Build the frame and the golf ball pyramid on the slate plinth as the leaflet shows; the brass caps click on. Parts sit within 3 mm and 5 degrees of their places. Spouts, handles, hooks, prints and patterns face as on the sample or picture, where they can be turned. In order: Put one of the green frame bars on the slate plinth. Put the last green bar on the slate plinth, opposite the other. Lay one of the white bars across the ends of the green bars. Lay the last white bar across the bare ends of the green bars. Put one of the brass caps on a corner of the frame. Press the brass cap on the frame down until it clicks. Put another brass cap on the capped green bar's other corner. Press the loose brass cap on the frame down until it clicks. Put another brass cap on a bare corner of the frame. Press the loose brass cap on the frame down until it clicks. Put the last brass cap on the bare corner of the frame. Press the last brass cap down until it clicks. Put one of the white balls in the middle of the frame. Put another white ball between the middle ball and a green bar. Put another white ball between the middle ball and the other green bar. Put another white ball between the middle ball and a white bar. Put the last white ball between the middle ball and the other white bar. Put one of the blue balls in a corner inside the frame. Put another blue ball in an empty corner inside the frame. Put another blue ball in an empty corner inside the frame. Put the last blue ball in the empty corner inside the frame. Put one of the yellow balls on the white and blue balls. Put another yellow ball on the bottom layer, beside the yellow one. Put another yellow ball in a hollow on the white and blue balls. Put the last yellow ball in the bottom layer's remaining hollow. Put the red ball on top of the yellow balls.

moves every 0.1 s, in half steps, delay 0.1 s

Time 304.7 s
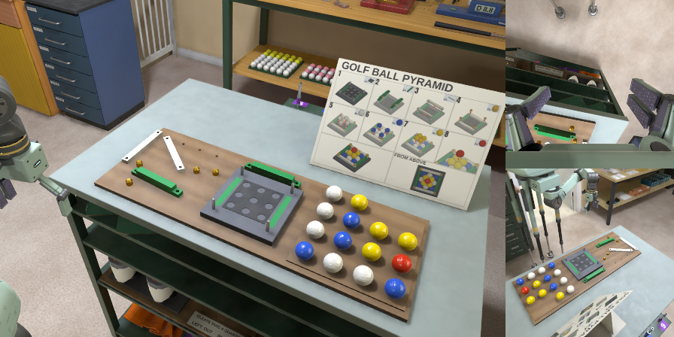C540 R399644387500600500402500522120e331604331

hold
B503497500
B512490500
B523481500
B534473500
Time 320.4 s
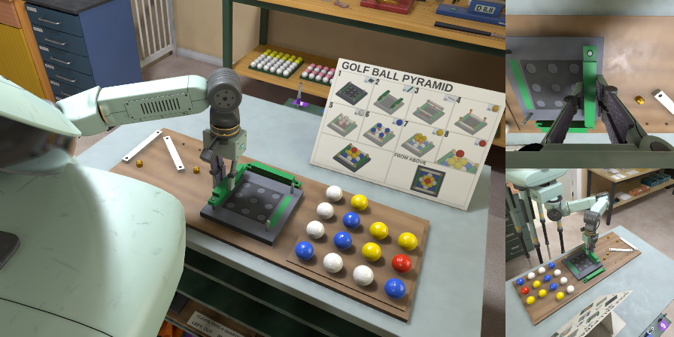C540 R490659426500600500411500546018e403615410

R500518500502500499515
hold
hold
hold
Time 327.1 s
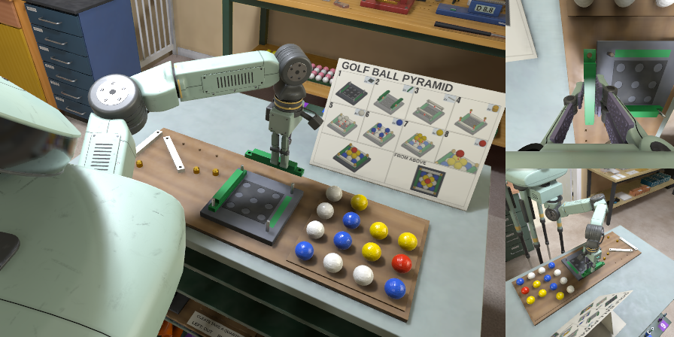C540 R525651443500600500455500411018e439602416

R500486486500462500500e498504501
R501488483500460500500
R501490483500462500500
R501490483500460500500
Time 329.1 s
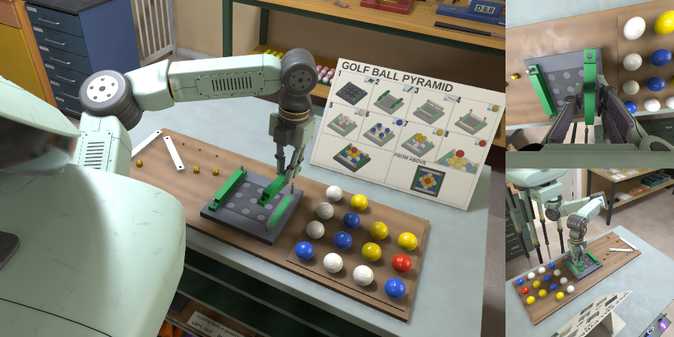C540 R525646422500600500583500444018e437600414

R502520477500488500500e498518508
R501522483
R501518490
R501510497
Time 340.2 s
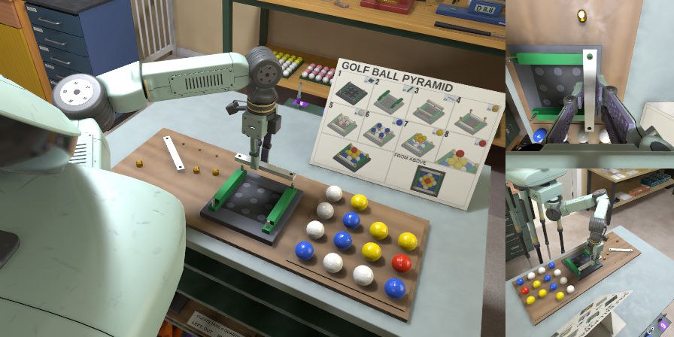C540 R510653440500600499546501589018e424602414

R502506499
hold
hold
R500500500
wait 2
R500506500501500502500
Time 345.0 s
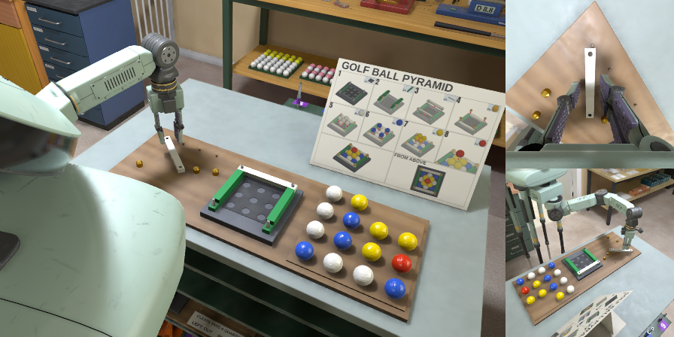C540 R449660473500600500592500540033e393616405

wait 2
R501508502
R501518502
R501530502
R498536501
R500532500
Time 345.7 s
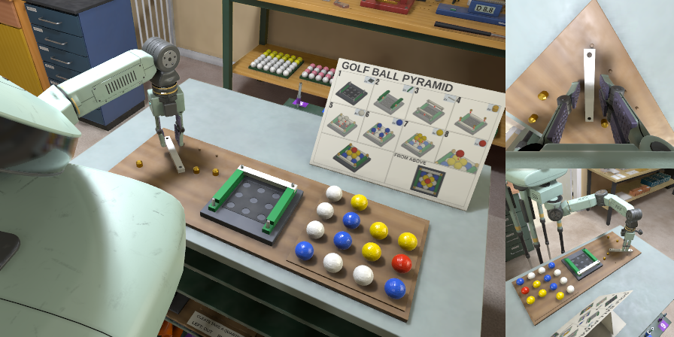C540 R450663474500600500592500540033e393618405

R500522500
R500512500
hold
hold
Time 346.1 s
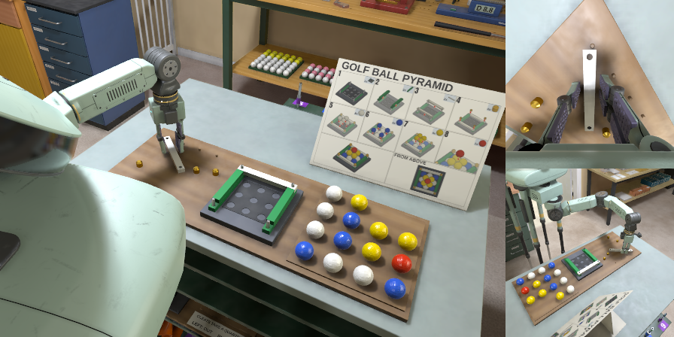C540 R449669474500600500592500540033e392620405

R500500500500500500467
hold
hold
hold
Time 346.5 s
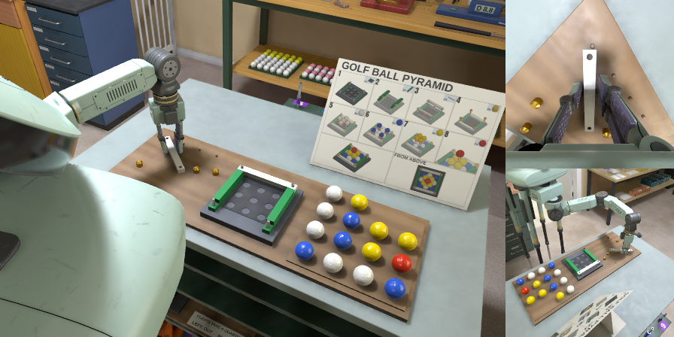C540 R449669474500600500592500540023e392620405

hold
hold
hold
hold
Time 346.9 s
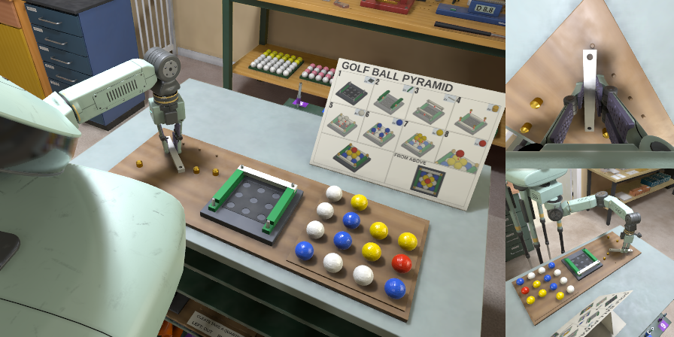C540 R449669474500600500592500540018e392620405

R500498500
R500488500
R502476496
R516466480
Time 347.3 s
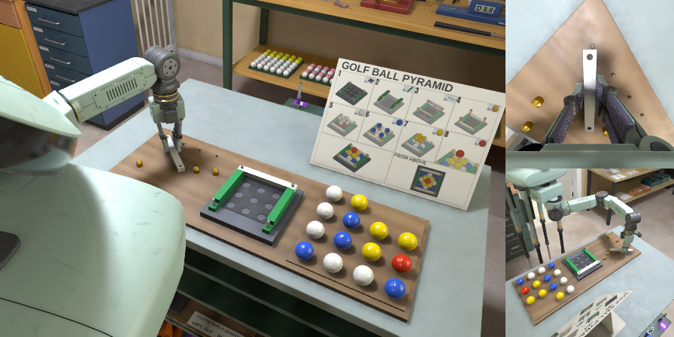C540 R449667474500600500592500540018e392620405

R528462460500498500500
R537464444500490500500e494484492
R545470434500480500500
R552476427497472499500
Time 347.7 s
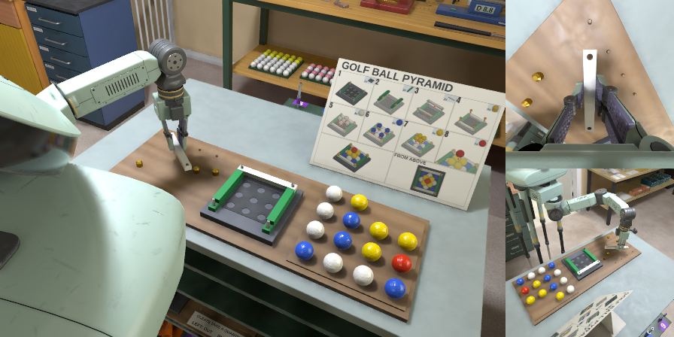C540 R456659464500600501589500545018e391616404

R558478418497468499500
R559480412499470498500
R559482412499472498500
R561484414497472499500
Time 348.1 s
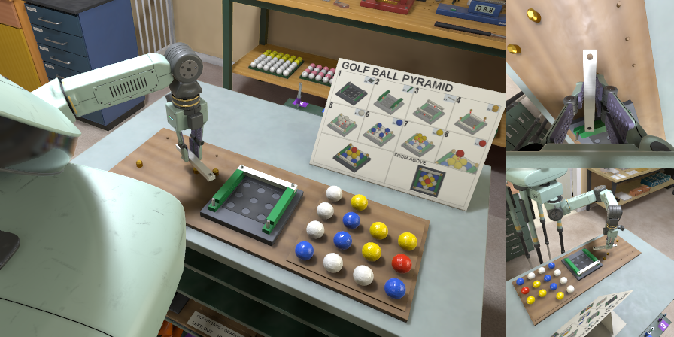C540 R468655446500600501578500563018e391610401

R561486414497472499500
R559488412499470498500e523472502
R561490414499468498500e527494516
R558492418497466499500e532496519
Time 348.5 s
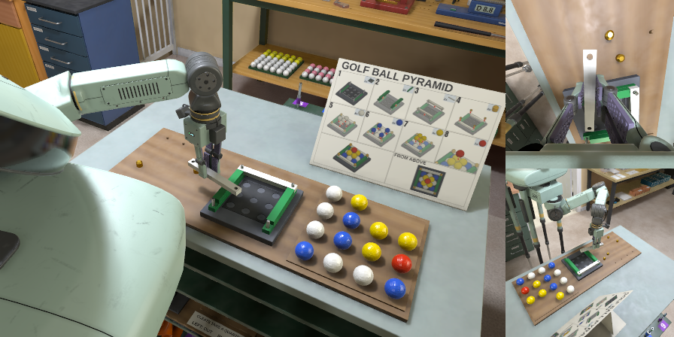C540 R481652428500600501562499579018e395603401

R552496427497468499500e534482511
R547502433499480498500e530478506
R541510439500492500500e530484509
R530516458e524502515
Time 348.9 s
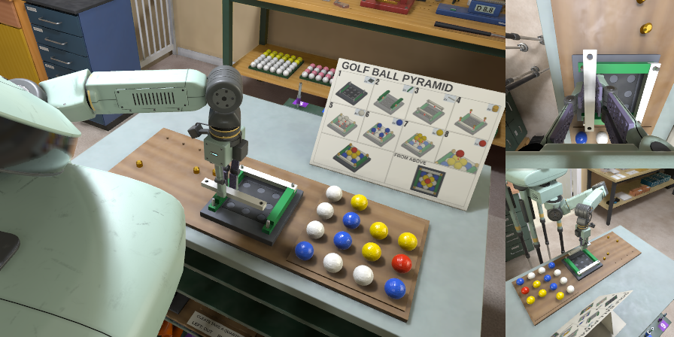C540 R492652412500600500546500589018e401600403

R516516480e511518517
R506510494e503524515
R502504496499500498500e501522512
Re500514507
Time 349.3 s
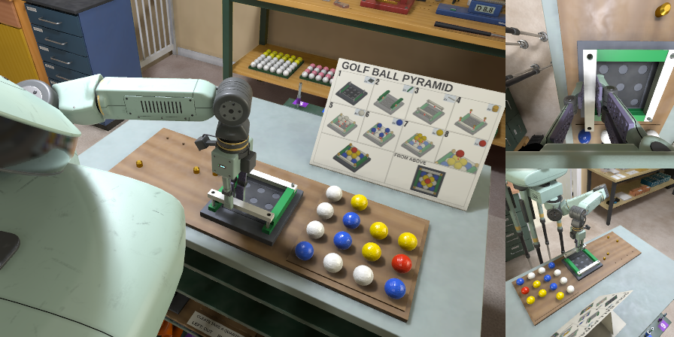C540 R495655408500600500546500589018e405602406

hold
hold
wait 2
R498506501
R499512503
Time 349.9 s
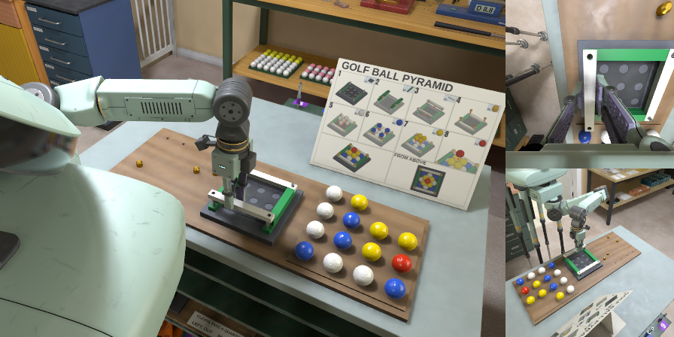C540 R495655408500600500546500589018e405604407

R499516503
R500514500
R500508500
hold
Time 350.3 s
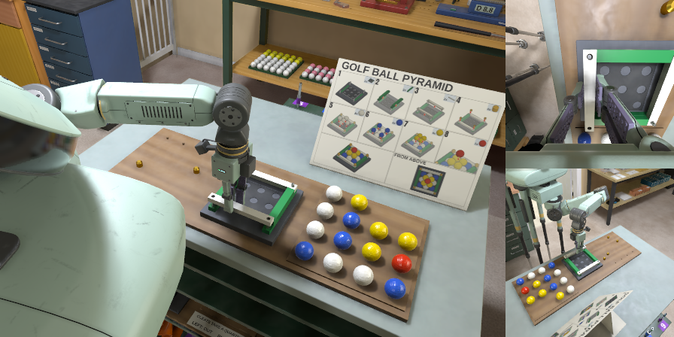C540 R495658408500600500546500589018e405605408

hold
R500506500
R500514500
R500518500
R500516500501500502515
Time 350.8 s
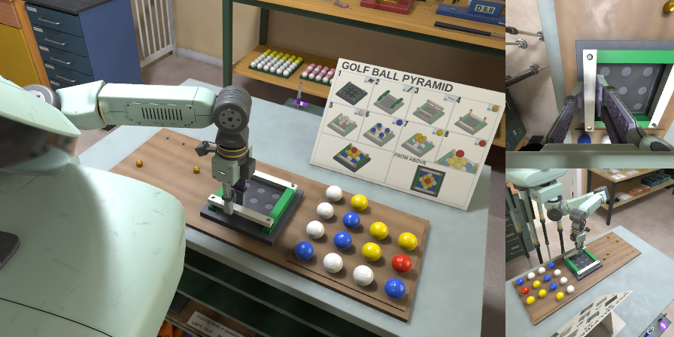C540 R495659408500600500546500589018e405605408

R500510500
hold
hold
hold
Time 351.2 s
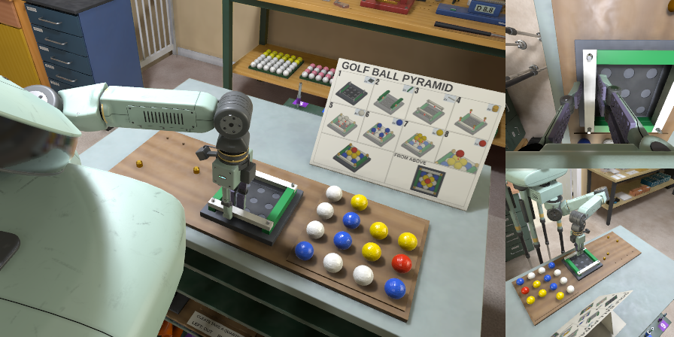C540 R495662408499600500546500589030e405606408

hold
R500498500
R500490500
R499480503
R496470512
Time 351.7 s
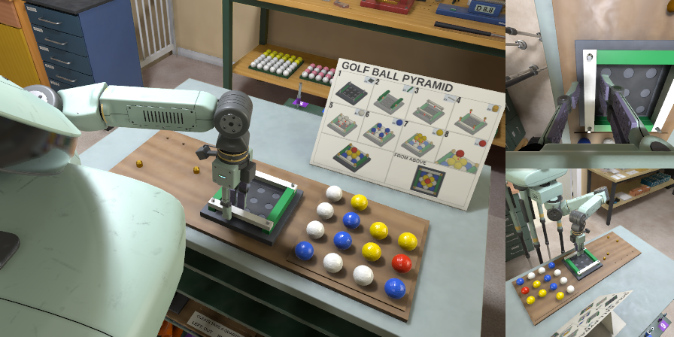C540 R495661408499600500546500589033e405605408

R492466527
R484472556
R475484579e487518502
R471492594499500498500
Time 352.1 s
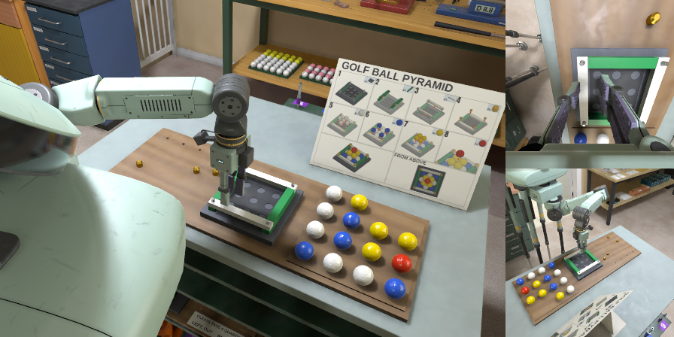C540 R493654414499600500546500589033e404604407

R470498596
R470504596
R474510594
R476518583
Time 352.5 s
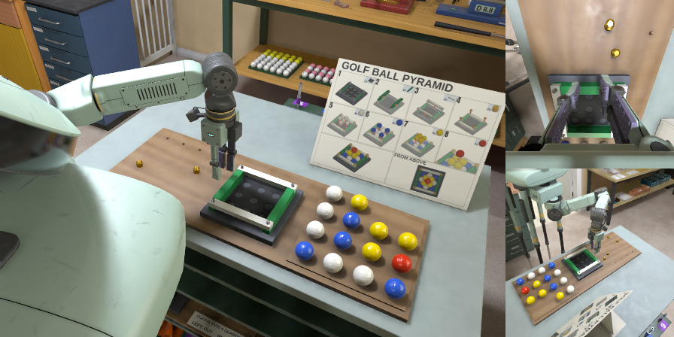C540 R487653435500600499546501589033e402608408

R480526568
R487526542
R494522521
R499514506
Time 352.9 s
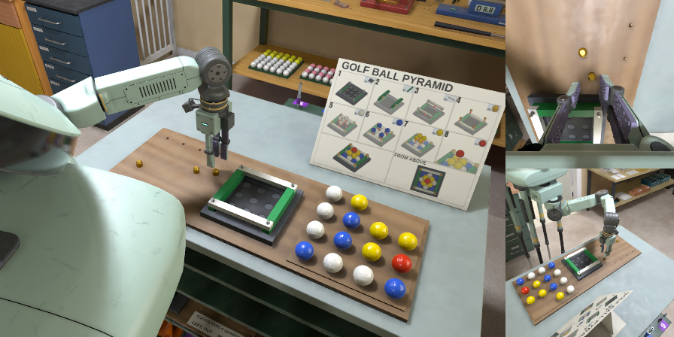C540 R482658449500600499546501589033e403612410

hold
hold
hold
hold
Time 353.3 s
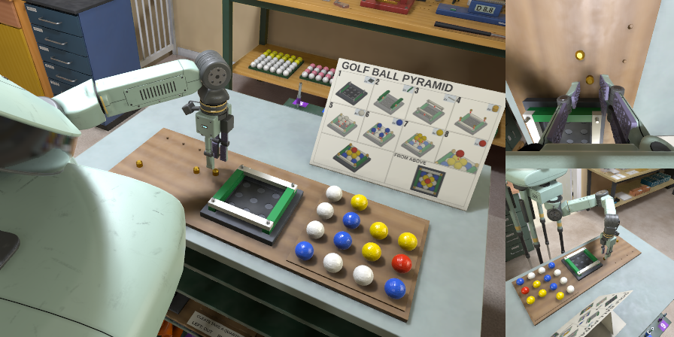C540 R482660450500600500546500589033e403613410

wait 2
R500508500
R500518500
R498530501
R498538501
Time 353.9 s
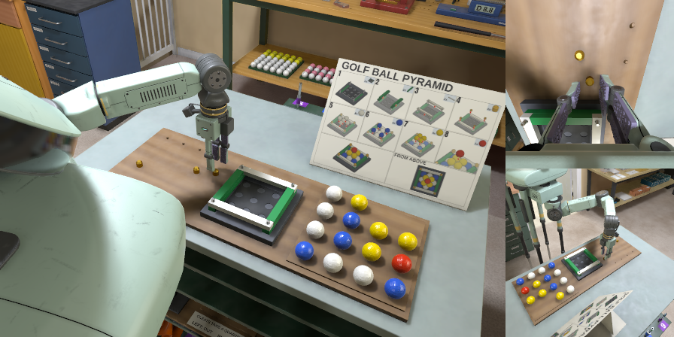C540 R482662450500600500546500589033e402613410

R501534502e496524505
R502524499
hold
R498502501
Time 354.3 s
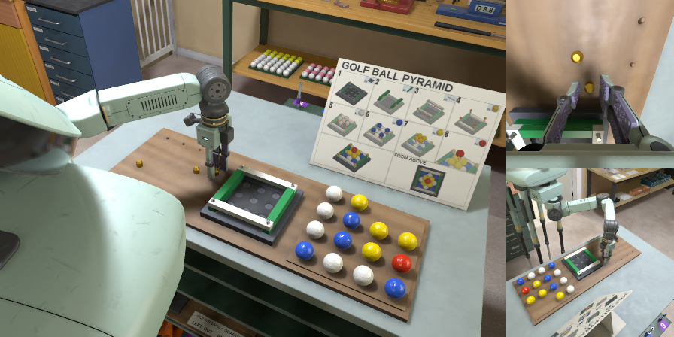C540 R482669450500600500546500589033e402618411

hold
R500500500500500500467
hold
R500500500
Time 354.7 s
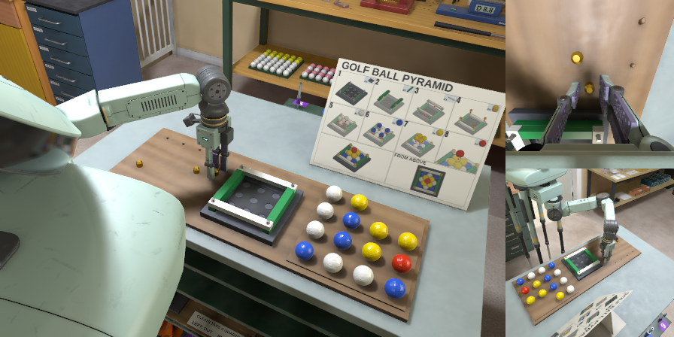C540 R482669450500600500546500589031e401618411

hold
hold
hold
hold
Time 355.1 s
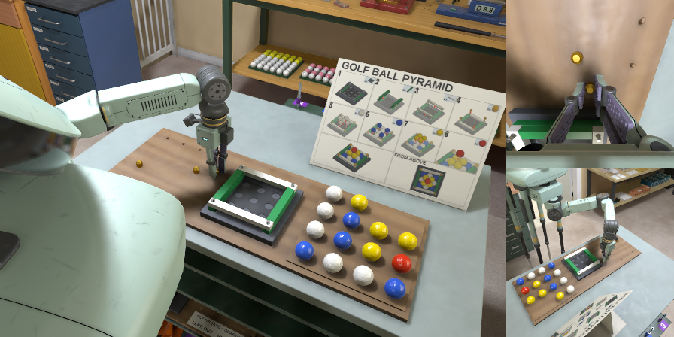C540 R482669450500600500546500589015e401618411

hold
hold
hold
R500494500
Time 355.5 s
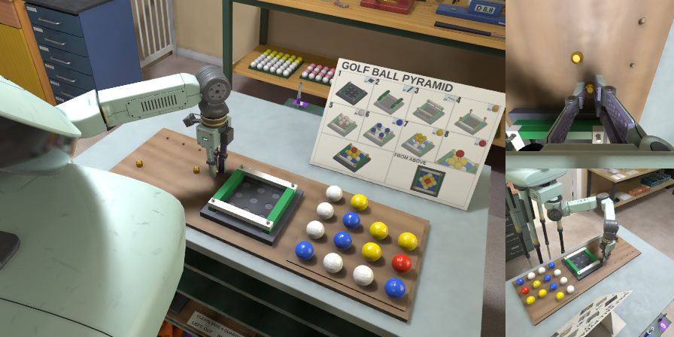C540 R482669450500600500546500589014e401618411

R502486499
R508468497
R518450495
R538440489
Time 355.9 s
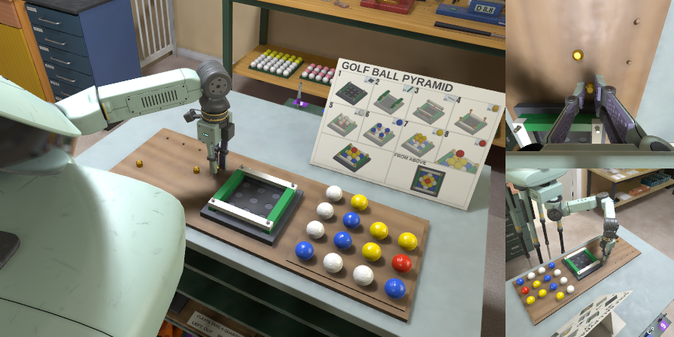C540 R483664450500600500546500589014e402616411

R558442483
R567456482
R560476482
R543496488
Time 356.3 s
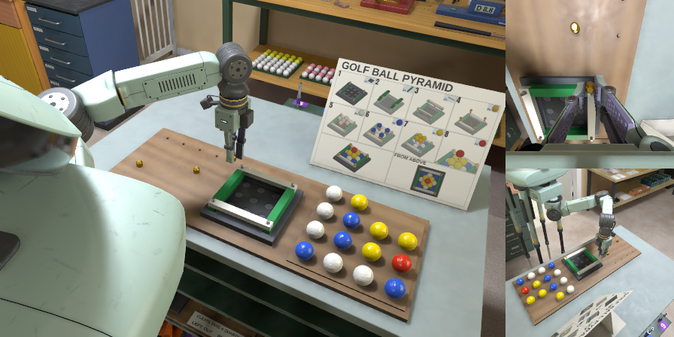C540 R495653446500600500546500589014e412609413

R523510494
R508514497
hold
R500502500
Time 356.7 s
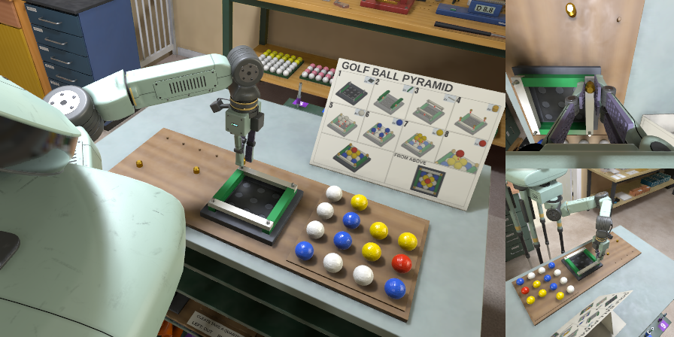C540 R500655445500600500546500589014e416609414

hold
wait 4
R500508500
R502514499
R502516499
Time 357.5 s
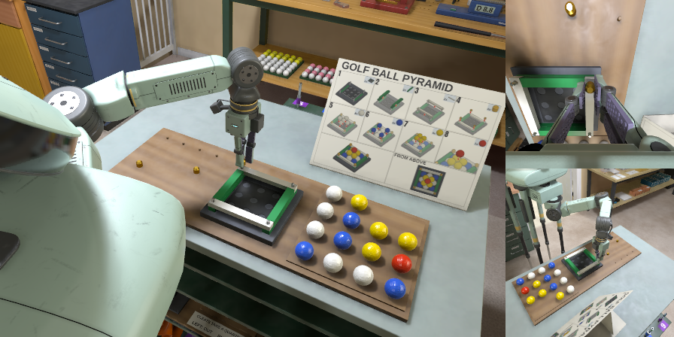C540 R500656445500600500546500589014e416609414

R500514500
R500510500
hold
hold
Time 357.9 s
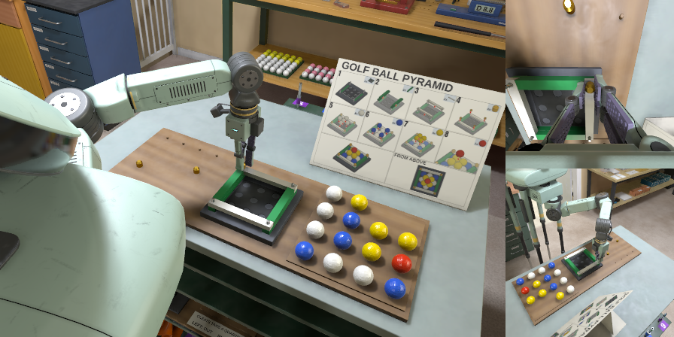C540 R500658445500600500546500589014e416610415

R500502500500500500510
R500502500500500500507
hold
hold
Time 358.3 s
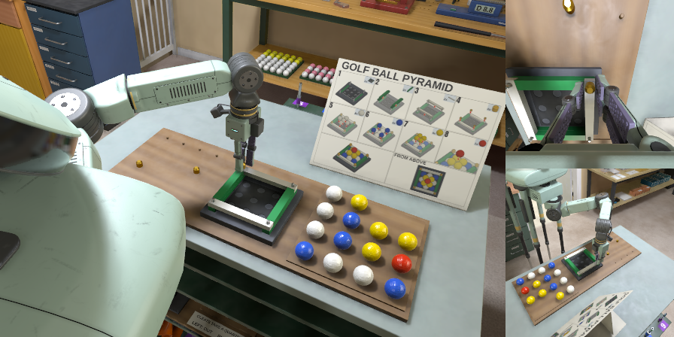C540 R500658445500600500546500589022e416610415

R500494500
R500486500
R502482503
R504482509
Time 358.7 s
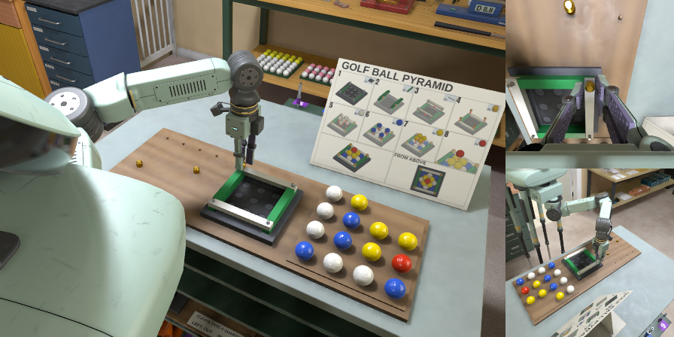C540 R500656445500600500546500589022e416610414

R504488509
hold
hold
R501500502500500500478
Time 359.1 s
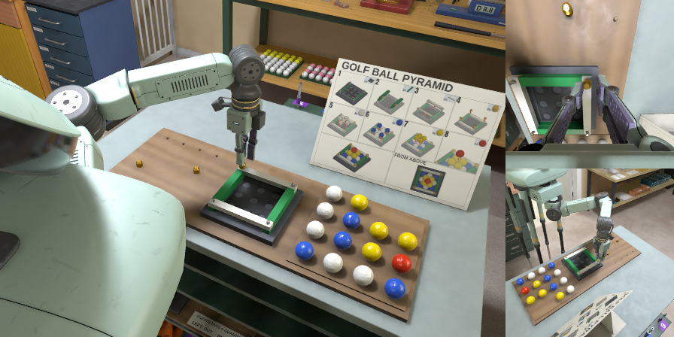C540 R501654446500600500546500589022e417609414

hold
R500500500
hold
hold
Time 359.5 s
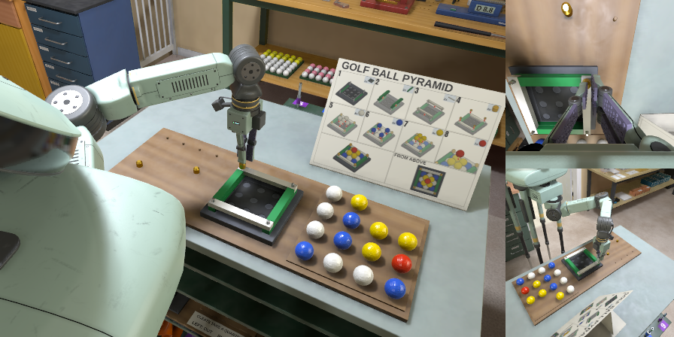C540 R501654446500600500546500589002e418609415

hold
R500502500
R500508500
R500516500
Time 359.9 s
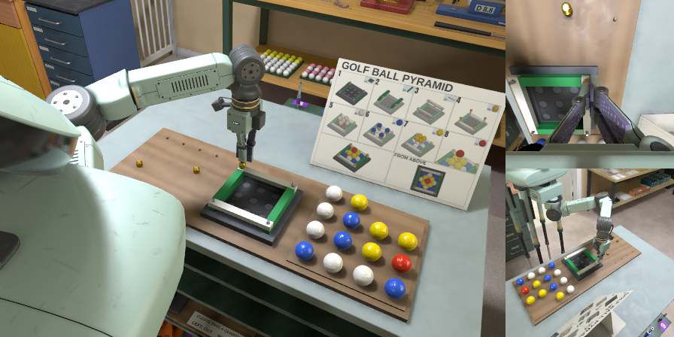C540 R501654446500600500546500589000e417609415

R500520500
R500528500
R500536500e494522506
R500542500
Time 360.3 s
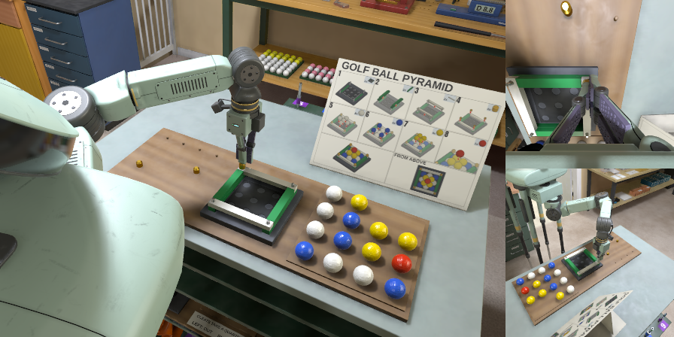C540 R501655446501600501546499589000e417609415

hold
R500544500
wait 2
R500532500
R500520500
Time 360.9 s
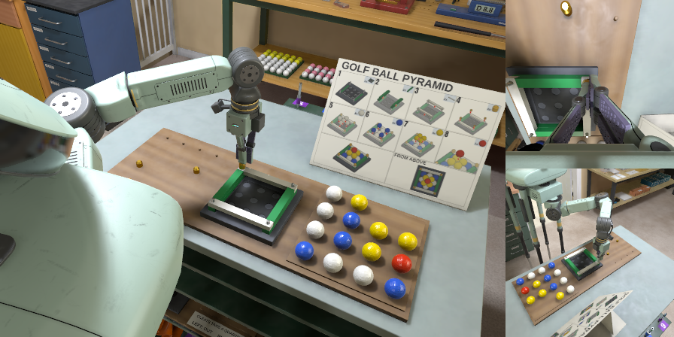C540 R501655446501600501546499589000e417610415

R500508500
R499496498
R496484501
R487474502500500500533
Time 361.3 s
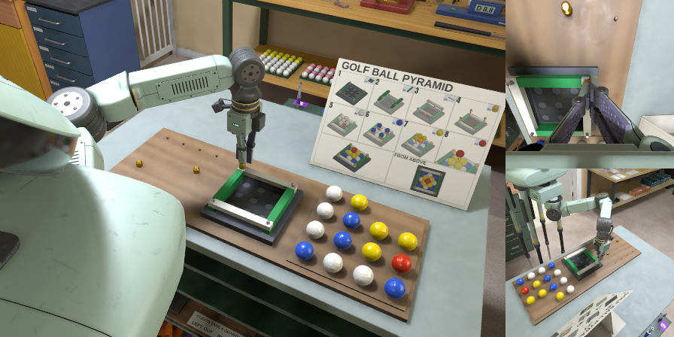C540 R501655446500600500546500589000e417610415

R461476507
R431484512
R406498517
R397512518e422520470
